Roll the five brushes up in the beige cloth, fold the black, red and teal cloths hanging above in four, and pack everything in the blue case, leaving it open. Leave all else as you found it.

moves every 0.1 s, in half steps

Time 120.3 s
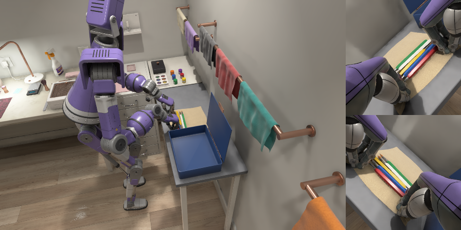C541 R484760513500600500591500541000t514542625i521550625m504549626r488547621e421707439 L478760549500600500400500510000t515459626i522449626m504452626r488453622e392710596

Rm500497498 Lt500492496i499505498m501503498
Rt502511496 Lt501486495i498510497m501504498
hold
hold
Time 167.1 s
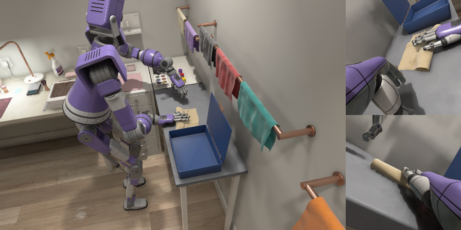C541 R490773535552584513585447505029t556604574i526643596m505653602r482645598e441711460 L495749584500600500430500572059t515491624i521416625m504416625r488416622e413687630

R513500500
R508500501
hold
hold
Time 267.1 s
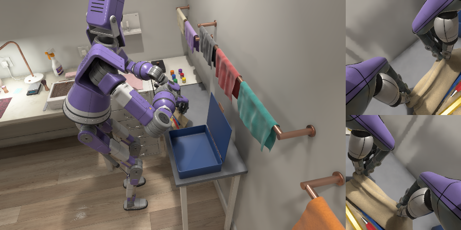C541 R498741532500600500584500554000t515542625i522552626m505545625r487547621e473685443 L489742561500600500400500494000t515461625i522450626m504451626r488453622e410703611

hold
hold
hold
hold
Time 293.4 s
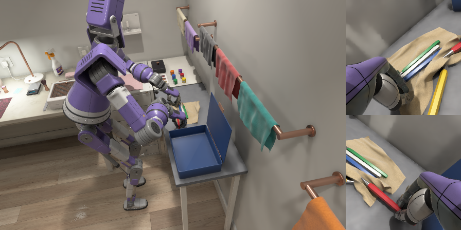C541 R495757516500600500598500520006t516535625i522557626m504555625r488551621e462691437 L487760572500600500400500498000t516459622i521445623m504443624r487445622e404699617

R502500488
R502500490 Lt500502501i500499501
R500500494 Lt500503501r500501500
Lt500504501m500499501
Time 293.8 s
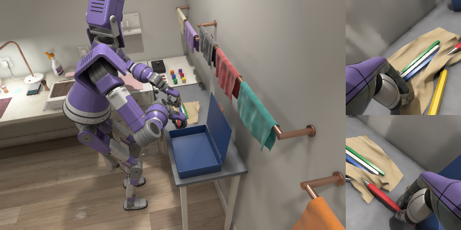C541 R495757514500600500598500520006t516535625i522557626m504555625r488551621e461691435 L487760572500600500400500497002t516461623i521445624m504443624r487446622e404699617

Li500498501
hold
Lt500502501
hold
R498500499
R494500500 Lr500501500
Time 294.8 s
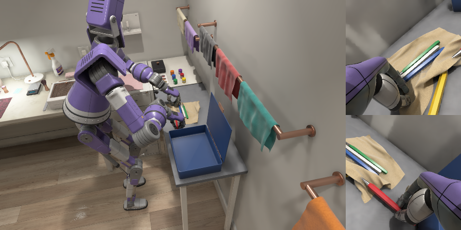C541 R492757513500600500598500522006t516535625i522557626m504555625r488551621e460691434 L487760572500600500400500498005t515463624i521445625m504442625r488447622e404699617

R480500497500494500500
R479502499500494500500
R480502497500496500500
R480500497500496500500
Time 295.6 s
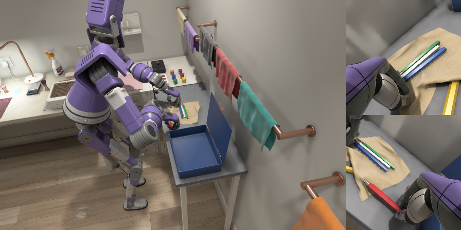C541 R484757512500600500596500528006t516535625i522557626m504555625r488551621e458690431 L487760572500600500400500498005t516463624i521445625m504442625r488447622e404699617

R482500498500496500500
R482500498
R482500498500496500500
R484500498
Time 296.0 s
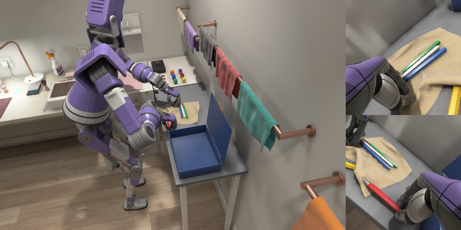C541 R480757512500600500595500531006t516535625i522557626m504555625r488550621e456691430 L487760572500600500400500498005t516463624i521444625m504442625r488447622e404699617

R487500500500498500500
hold
R497500501
hold
hold
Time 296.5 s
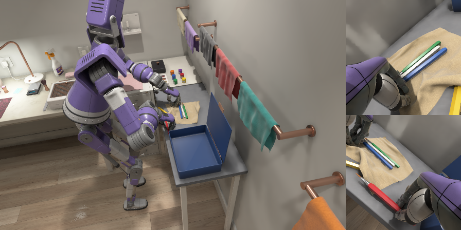C541 R478757512500600500595500531006t516535625i522557626m504555625r488550621e455691430 L487760572500600500400500497005t516463624i521444625m504442625r488447622e404699617

R500498500 L499502502
R502494501 L499500502t500503501i500497501m500498501r500497500
R504490501 L499494502t499507501i500492501m500494501r500491500
R504486501 L499486504t499509500i500490500m500491500r500489500
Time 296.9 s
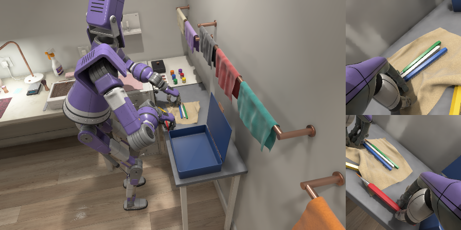C541 R479756512500600500595500531006t516535625i522557626m504555625r488550621e455691430 L487759572500600500400500497014t515468624i521439625m504438625r488441622e404699618

R507482505 L498480506t500507500i500492500r500491500
R511482510 L495478507500498500500m500496500r500493500
R517486523 L491476514500494500500
R524488534500502500500 L486474522500490500500t500501500
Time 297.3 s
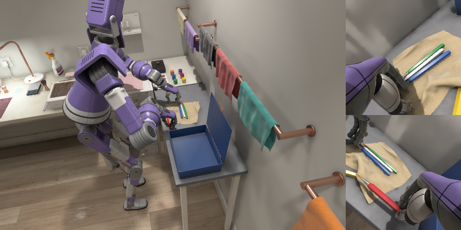C541 R481753514500600500595500531006t516535625i522557626m504555625r488550621e457691431 L486755574500600500400500496025t515473624i521433625m504433625r487433622e403698620

R529492542500504500500e527510542 L479472529500486500500
R532494546500504500500 L475472529500484500500
R532494546500504500500 L473470533500484500500
R532494546500504500500 L475470534500484500500
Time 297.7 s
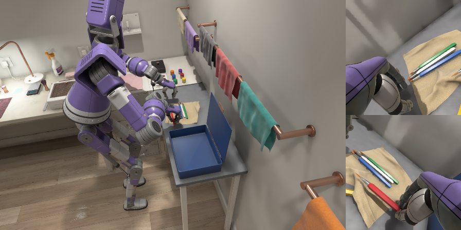C541 R488751524500600500596500528006t516535625i522557626m504555625r488550621e462693440 L481749581500600500401500484025t515474624i521433625m504433625r487432622e398694623

R532492546500504500500 L476472532500486500500
R534494546500504500500 L480476527500486500500
R533496544 L484484520501490503500
R528498540500502500500 L492492510501494503500
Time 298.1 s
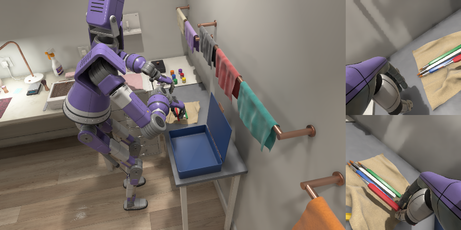C541 R494750533500600500596500526006t516535625i522557626m504555625r488550621e466695450 L477744586500600500403500476025t515474624i521433625m504433625r487432622e394690627

R524500539e517502540 L496496505
R521504535e514500537
R518508534e511502534
R516506531e507502532
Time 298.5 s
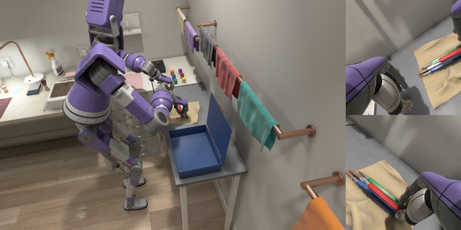C541 R499751541500600500597501526006t516535625i522557626m504555625r488550621e469695458 L477744586499600500403500475025t515474624i521433625m504433625r487432622e394689627

R515508529
R515508524
R508512518
R505512510
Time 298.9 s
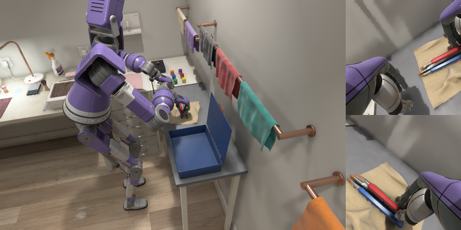C541 R501753545500600500597500526006t516535625i522557626m504555625r488550621e470696463 L477744586499600500403500475025t515474624i521433625m504433625r487432622e394690627

R502512505
R500512500
R500510500
R500506500
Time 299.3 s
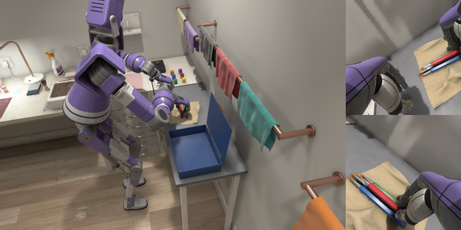C541 R501755546500600500597500526006t516535625i522557626m504555625r488550621e469697464 L477744586499600500403500475025t515474624i521433625m504433625r487432622e394690627

hold
hold
R501502498
R501502496
R500502494
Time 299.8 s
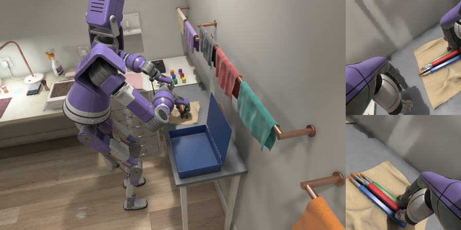C541 R501756545500600500597500526006t516535625i522557626m504555625r488550621e469697464 L477744586499600500403500475025t515474624i521433625m504433625r487432622e394690627

R500502494
R500504494
R502504494
R502504494
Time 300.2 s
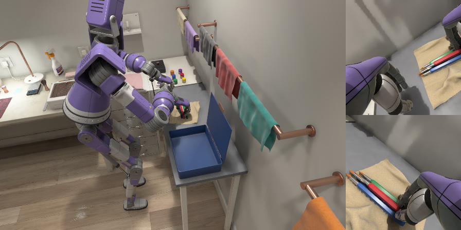C541 R502756544500600500597500526006t516535625i522557626m504555625r488550621e469697463 L477744586499600500403500475025t515474624i521433625m504433625r487432622e394690627

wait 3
Rt500512497i499493498m500497499r500499500
Rt499500500i500499500m500499500r500499500
Rt500499500i500501500m500501500r500501500
Rt500499500i500502500m500502500r500502500
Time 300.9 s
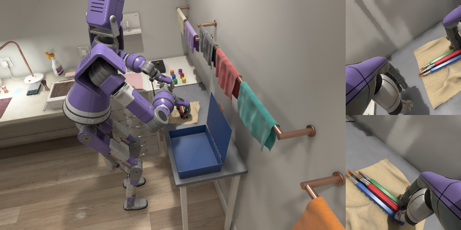C541 R502756543500600500597500526009t516533626i522558626m504556626r488550621e469697462 L477744586499600500403500475025t515474624i521433625m504433625r487432622e394690627

Rt500499499m500503499r500503500
Rt500498500i500503500m500503500r500504500
Rt500494499i500507499m500508500r500509500
Ri500506499r500510500
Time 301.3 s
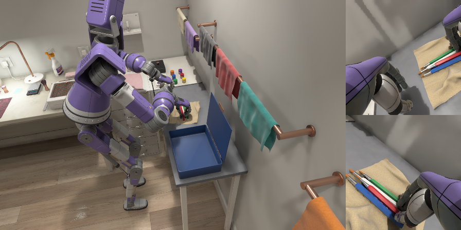C541 R502756544500600500597500526014t516532625i521561626m504559625r488554621e469697462 L477744586499600500403500475025t515474624i521433625m504433625r487432622e394690627

Rt499497500i500503500r500510501
Rt499500500
hold
hold
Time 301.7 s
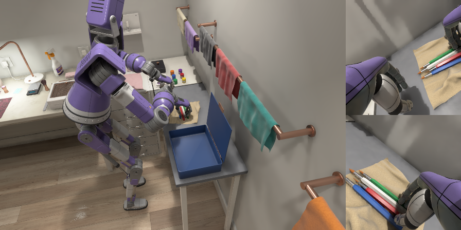C541 R502756544500600500597500526023t515528625i521565626m504565625r488566622e469697462 L477744586499600500403500475025t515474624i521433625m504433625r487432622e394690627

hold
hold
hold
R500498500
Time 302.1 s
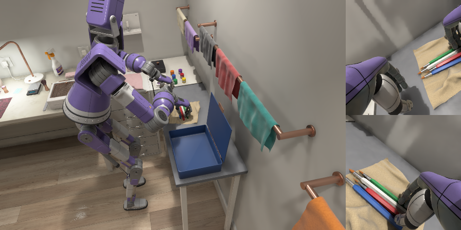C541 R502756544500600500597500526022t515528625i521565626m504566625r488566622e469697462 L477744586499600500403500475025t515474624i521433625m504433625r487432622e394690627

R498494499
R501488498
R501484498
R501482498
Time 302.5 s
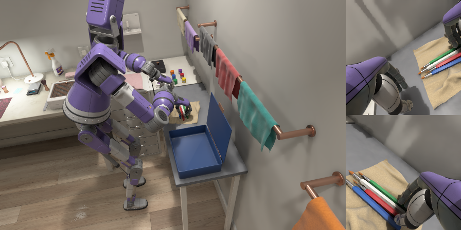C541 R502755543500600500597500526022t515528625i521565626m504566625r488566622e469696462 L477744586499600500403500475025t515474624i521433625m504433625r487432622e394690627

R499480496 L499500497500498500500
R499478491500498500500e509488486 L497500490500496500500e502506494
R497480480500494500500e509484474 L495502479500490500500e502520482
R493480468500490500500 L493504466501484498500e502536465
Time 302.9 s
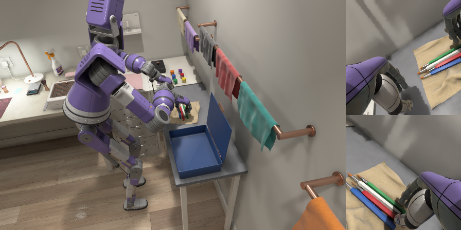C541 R501751542500600500596500527022t515528625i521565626m504566625r488566622e471694459 L476744585499600500404500473025t515474624i521433625m504433625r487432622e394691625

R492480457500486500500 L489508454500480500500
R490478450500484500500 L489506447500476500500
R491478448500482500500 L488506445500474500500
R491478448500482500500 L488506445500474500500
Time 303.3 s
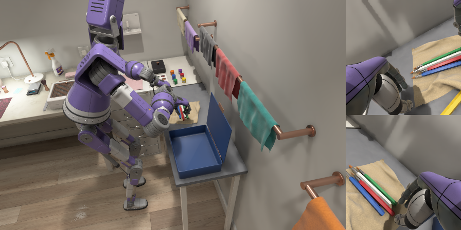C541 R499746532500600500593500538022t515528625i521565626m504566625r488566622e470690447 L474745574500600500410500457025t515474624i521433625m504433625r487432622e394701613

R490480450500484500500 L488508445500474500500
R491482454499486502500 L487508447500476500500
R494486464499488502500 L490512452502480501500
R496490475500492500500e500476470 L492516459502484501500
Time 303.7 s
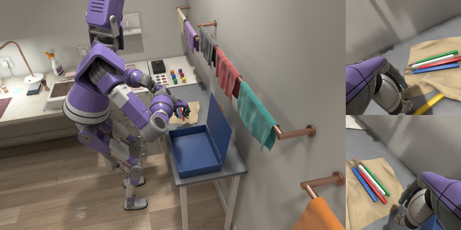C541 R498742523500600500588500547022t515528625i521565626m504566625r488566622e468684436 L471747563500600500418500442025t515474624i521433625m504433625r487432622e394709599

R498494487500496500500e502484484 L494520468500488500500
L496524475
R500500500 L497526484
L500526489
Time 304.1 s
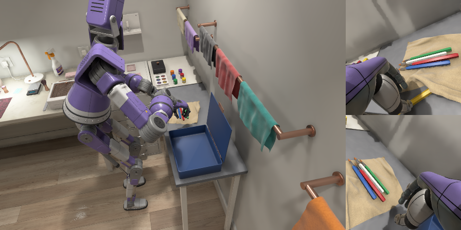C541 R497741521500600500587500549022t515528625i521565626m504566625r488566622e469682434 L471752558500600500422500438025t515474624i521433625m504433625r487432622e394711593

L498522493e503500499
L499520496
L501518498
L500518500
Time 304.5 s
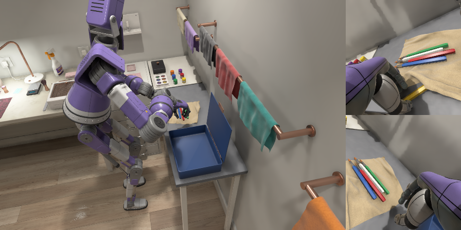C541 R497741521500600500587500549022t515528625i521565626m504566625r488566622e469682434 L470756557500600500422500438025t515474624i521433625m504433625r487432622e394712592

L500516500
L500514500
L500510500
L500508500
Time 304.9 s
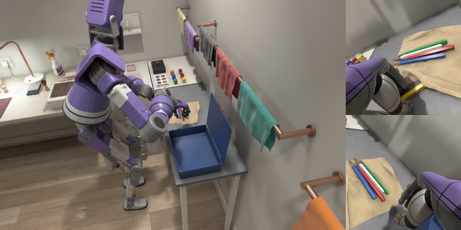C541 R497741521500600500587500549022t515528625i521565626m504566625r488566622e469682434 L470759557500600500422500438025t515474624i521433625m504433625r487432622e394712592

hold
hold
hold
Lt500495500i500505500m500505500r500506500
hold
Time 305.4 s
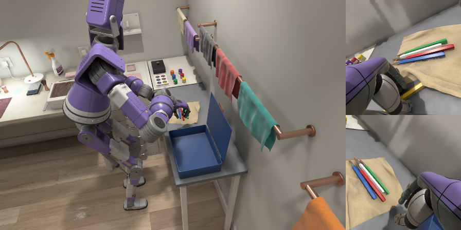C541 R497741521500600500587500549022t515528625i521565626m504566625r488566622e469682434 L470760557500600500422500438023t515473624i521434625m504434625r487434622e394712592

Li500505500m500505500r500506500
Lt500496500i500505500m500505500r500506500
Li500505500m500505500r500506500
Lt500496500i500505500m500505500r500506500
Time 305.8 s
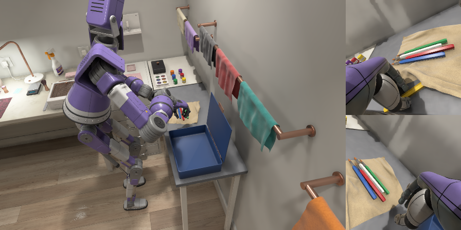C541 R497741521500600500587500549022t515528625i521565626m504566625r488566622e469682434 L470760557500600500422500438012t515468624i521440626m504440625r487441622e394712592

Lt500496500m500505500r500506500
Lt500501500i500500499m500503500r500505499
Lt500495498i500503499m500501499r500502499
Lt501489496i500505498r500502499
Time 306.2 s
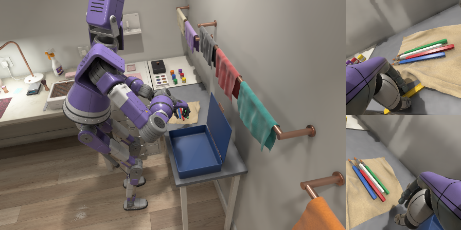C541 R497741521500600500587500549022t515528625i521565626m504566625r488566622e469682434 L470760557500600500422500438009t515468625i521443625m504444626r487447622e394712592

Lm500501499r501500500
Lt500491498i500506498m500502499
Lr500501500
hold
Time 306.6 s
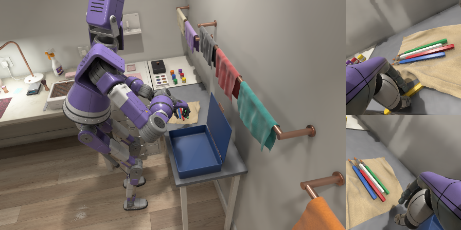C541 R497741521500600500587500549022t515528625i521565626m504566625r488566622e469682434 L470760557500600500422500438007t516466624i521443625m504444625r488447622e394712592

hold
hold
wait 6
L499502502500502500500
L499502502500508500500
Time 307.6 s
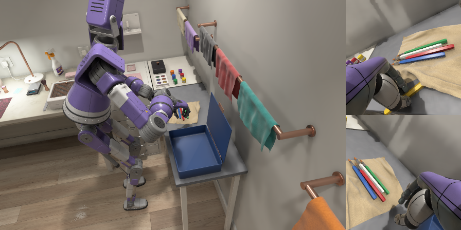C541 R497741521500600500587500549022t515528625i521565626m504566625r488566622e469682434 L470760557500600500421500438007t516466624i521443625m504444625r487447622e394712592

L497500503500514500500
L494500506500520500500
L493500508500524500500
L493500508500524500500
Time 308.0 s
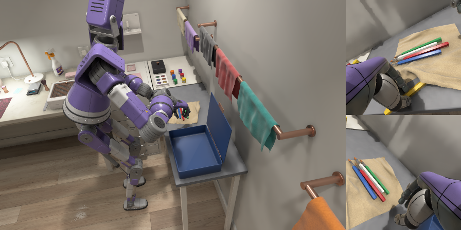C541 R497741521500600500587500549022t515528625i521565626m504566625r488566622e469682434 L469759558500600500414500449007t516466624i521443625m504444625r487447622e393709598

L494500506500524500500
L494498506500526500500e501480543
L493498508500526500500e503478546
L493498508500526500500
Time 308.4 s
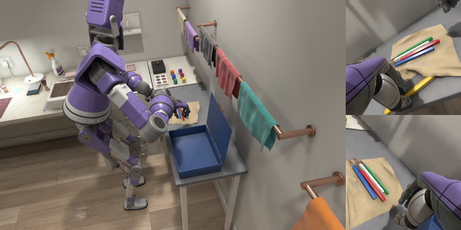C541 R497741521500600500587500549022t515528625i521565626m504566625r488566622e469682434 L468759560500600501406500465007t516466624i521443625m504444625r487447622e393706606

L494500506498526499500
L494500506500524500500
L494498506500522500500
L494496504500522500500
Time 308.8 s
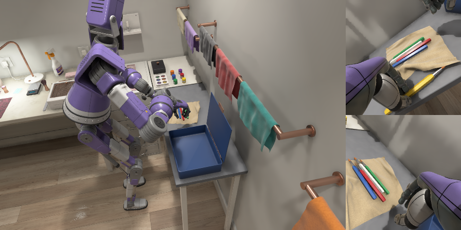C541 R497741521500600500587500549022t515528625i521565626m504566625r488566622e469682434 L467759561500600501402500482007t516466624i521443625m504444625r487447622e393701613

L497492503500518500500
L498488499500510500500
L501484498497504501500
L501482498t499492498i499507498m500501500r500502499
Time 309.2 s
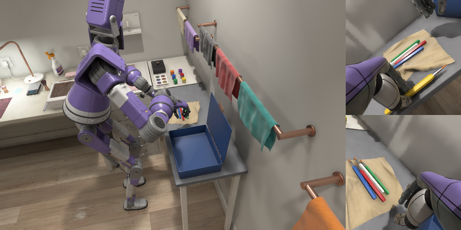C541 R497741521500600500587500549022t515528625i521565626m504566625r488566622e469682434 L466757561500600500400500490007t516466624i521443625m504444625r487447622e393699616

L503486499500500500500
L501492498
L501496498
hold
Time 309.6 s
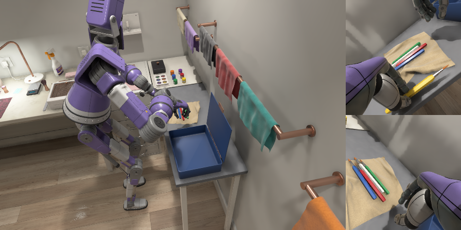C541 R497741521500600500587500549022t515528625i521565626m504566625r488566622e469682434 L466755560500600500400500491007t514466625i521444626m504444626r487448622e394699617

hold
hold
L504500499500502500500
L511498500500504500500
L520496499500506500500
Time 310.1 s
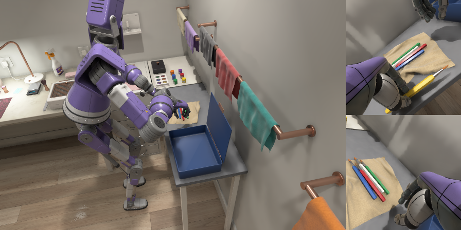C541 R497741521500600500587500549022t515528625i521565626m504566625r488566622e469682434 L467755560500600500400500492007t514466625i521444626m504444626r487448622e394699617

L525494496500508500500
L532492494500512500500t501491497r501500500
L534492493500512500500
L536492496500512500500e537498505
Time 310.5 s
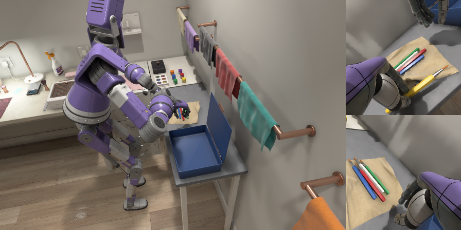C541 R497741521500600500587500549022t515528625i521565626m504566625r488566622e469682434 L473753559500600500400500499007t515466624i521444626m504444626r488448622e400699617

L534496495500510500500e535498504
L531500496
L531504496t501492498m500503499
L530506498
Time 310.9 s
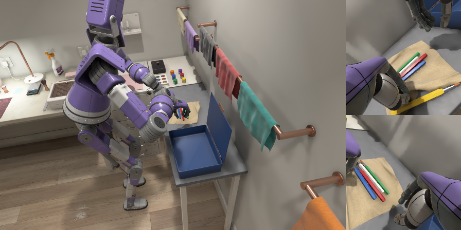C541 R497741521500600500587500549022t515528625i521565626m504566625r488566622e469682434 L480753559500600500400500504000t515459622i520448624m504445625r488448622e405700617

L532506499500502500500t500504502i501499501m500502500r499501500
L528508499t500500502i501501502m500504501
L526508499i500502501r500501500
L517510500t500496500m500502500
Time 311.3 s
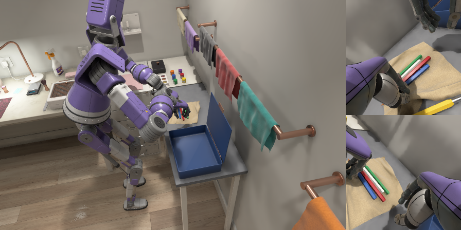C541 R497741521500600500587500549022t515528625i521565626m504566625r488566622e469682434 L486755558500600501400500504000t515460625i521448626m504449626r487449622e410701615

L509506499t500496499i500506498m500502499r500504500
Lt501491497i500507498m500503499
Lt501490497m500503499
Li499506498m500503499
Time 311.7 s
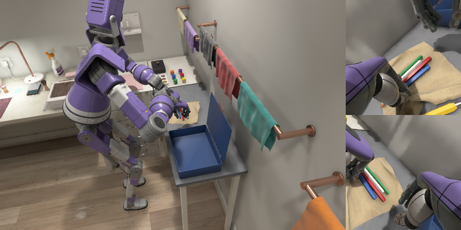C541 R497741521500600500587500549022t515528625i521565626m504566625r488566622e469682434 L487755558500600500400500504000t514459624i522450625m504451625r487453622e410701614

Lt501493497i499504498m500501499r500499500
Lt501502499i500497500m500493500r500491501
Lt501510500i500487501m500487501r499486501
Lt501513500i500483500m500484500r500484500
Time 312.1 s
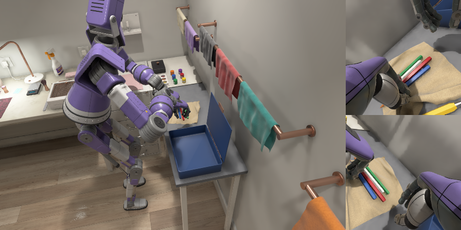C541 R497741521500600500587500549022t515528625i521565626m504566625r488566622e469682434 L487755558500600500400500504001t515462624i521447626m504445625r487445622e410701614

Li500488499m500489500
Li500493499r501494499
Li500497500
hold
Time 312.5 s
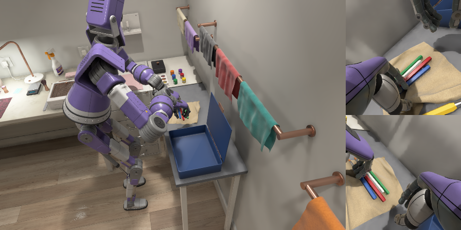C541 R497741521500600500587500549022t515528625i521565626m504566625r488566622e469682434 L487755558500600500400500504024t515473624i521434625m504434625r488434621e410701614

hold
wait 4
L500496500
L497492503500504500500
L494486511500510500500
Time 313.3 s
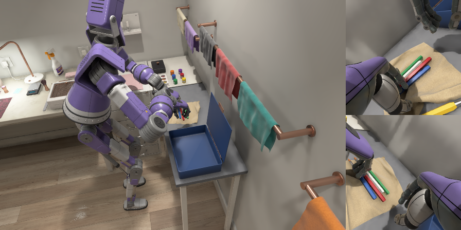C541 R497741521500600500587500549022t515528625i521565626m504566625r488566622e469682434 L487754559500600500400500506024t515473624i521434625m504434625r488434621e410701615

L489482517500516500500
L486478527500522500500
L482476532500528500500
L481476536498532499500
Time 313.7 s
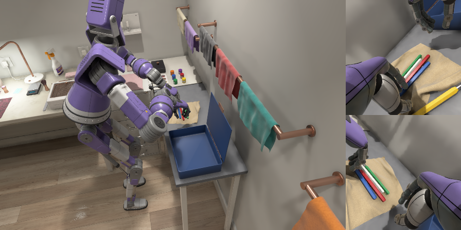C541 R497741521500600500587500549022t515528625i521565626m504566625r488566622e469682434 L484750564500600501403500523024t515473624i521434625m504434625r488434621e409694623

L481478536498532499500
L484480533499528502500
L487484525499522502500
L491486518500516500500
